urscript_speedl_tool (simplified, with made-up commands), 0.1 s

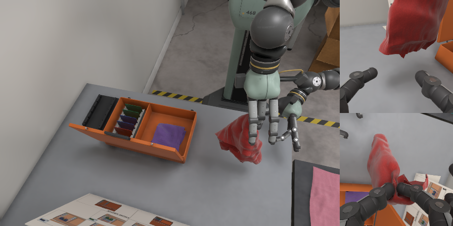R 173 522 324, 1 96 -26, 0 -26 -96, 0, tips 0 -11 143, 23 77 145, 0 7 145, -23 77 145. L 281 736 393, -68 29 -67, -70 -1 71, 52, tips 0 36 145, 23 -99 132, 0 -34 147, -23 -102 129. Base. Camera 896, -7 83 55, 100 9 0

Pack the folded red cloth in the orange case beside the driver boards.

right: speedl(in_tool([0.000, 0.000, 0.000, 0.00, 0.00, 0.00]), a=5)
right: rq_move(255)
right: set_thumb([0.000, 0.000, 0.000])
right: set_index([0.000, 0.000, 0.000])
right: set_middle([0.000, 0.000, 0.000])
right: set_ring([0.000, 0.000, 0.000])
left: speedl(in_tool([0.017, -0.035, 0.046, -0.25, 0.09, 0.14]), a=5)
left: rq_move(148)
left: set_thumb([0.000, 0.000, 0.000])
left: set_index([0.000, 0.000, 0.000])
left: set_middle([0.000, 0.000, 0.000])
left: set_ring([0.000, 0.000, 0.000])
set_base([0.000, 0.000, 0.00])
